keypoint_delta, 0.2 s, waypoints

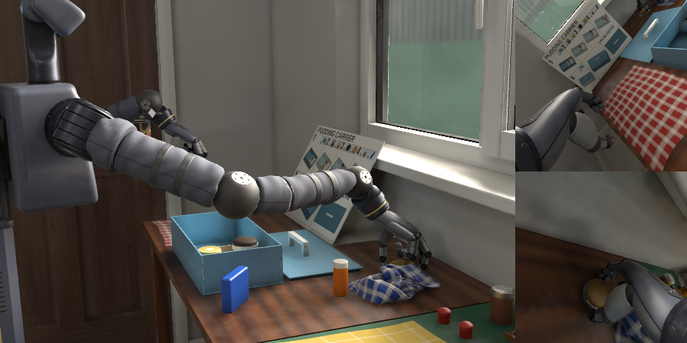R 315 493 1374, 0 100 0, 98 0 -21, 61, tips 15 8 125, 24 85 126, 6 83 126, -10 40 66, -21 39 59. L -222 340 1876, 0 100 0, -100 0 5, 53, tips 15 -13 124, 24 -80 125, 6 -81 126, -10 -40 66, -21 -39 60. Base. Camera 508, -1 19 98, 100 3 0

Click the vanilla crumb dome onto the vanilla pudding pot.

R500500500507500498493500502t500504500i500496500m500495500r500500499l500500500 L500500500495500500504500500t500500500i500500500m500500500r500500500l500500500
